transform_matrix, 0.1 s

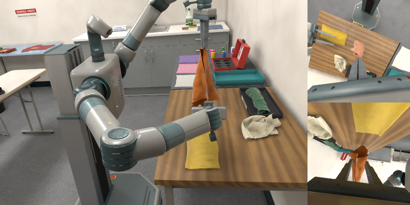R 568 -144 984, 0 95 -31, -100 0 0, 49. L 568 70 1214, 0 0 -100, -50 87 0, 2. Base. Camera 519 -1170 1497, -16 89 -42, 99 14 -9
right matrix: -0.001 -1.000 0.001 0.568 -0.310 0.002 0.951 -0.144 -0.951 0.001 -0.310 0.984; gripper: 0.049
left matrix: -0.869 -0.495 0.001 0.568 -0.495 0.869 0.001 0.070 -0.002 0.001 -1.000 1.214; gripper: 0.002
base: 0.000 0.000 0.000

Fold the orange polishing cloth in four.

right matrix: 0.000 -1.000 0.002 0.568 -0.297 0.002 0.955 -0.142 -0.955 0.000 -0.297 0.982; gripper: 0.046
left matrix: -0.868 -0.496 0.001 0.568 -0.496 0.868 0.002 0.070 -0.002 0.001 -1.000 1.214; gripper: 0.003
